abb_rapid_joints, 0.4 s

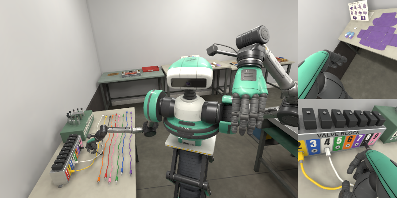R joints -24 14 63 107 15 -69 58, 167 -687 914, 35 -1 -93, -18 -98 -6, 7, tips 18 31 106, 18 63 108, 7 43 74, -10 40 66, -22 39 60. L joints 128 45 -65 87 88 -115 41, 406 223 1500, 0 0 -100, -100 0 0, 96, tips 15 12 123, 21 -106 124, 4 -106 125, -13 -107 122, -28 -104 102. Torso joints 371. Base. Camera 887 200 1766, -81 -42 -40, -42 90 -9
T_ROB_R: MoveAbsJ [-23.7,14.1,62.5,106.7,14.5,-68.9,57.7], vmax, fine, tool0;
T_ROB_R: g_MoveTo 7.0;
T_ROB_R: Set_thumb [17.9,31.1,106.4];
T_ROB_R: Set_index [17.8,63.0,108.0];
T_ROB_R: Set_middle [6.5,43.3,74.3];
T_ROB_R: Set_ring [-9.7,40.3,66.1];
T_ROB_R: Set_little [-21.6,38.7,59.7];
T_ROB_L: MoveAbsJ [127.9,45.4,-64.8,86.7,88.2,-115.0,40.9], vmax, fine, tool0;
T_ROB_L: g_MoveTo 96.0;
T_ROB_L: Set_thumb [15.0,12.0,123.1];
T_ROB_L: Set_index [21.1,-105.7,124.2];
T_ROB_L: Set_middle [4.0,-106.2,125.3];
T_ROB_L: Set_ring [-12.6,-106.9,121.5];
T_ROB_L: Set_little [-28.1,-104.4,102.2];
Set_torso [371.0];
Set_base [0.0,0.0,0.0];

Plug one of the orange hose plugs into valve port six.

T_ROB_R: MoveAbsJ [-35.1,12.6,49.9,114.8,24.1,-57.1,49.4], vmax, fine, tool0;
T_ROB_R: g_MoveTo 7.1;
T_ROB_R: Set_index [18.1,63.0,108.2];
T_ROB_R: Set_middle [6.5,43.4,74.5];
T_ROB_R: Set_ring [-9.8,40.4,66.3];
T_ROB_R: Set_little [-21.1,38.8,59.1];
T_ROB_L: MoveAbsJ [127.9,45.3,-64.8,86.6,88.2,-115.0,40.9], vmax, fine, tool0;
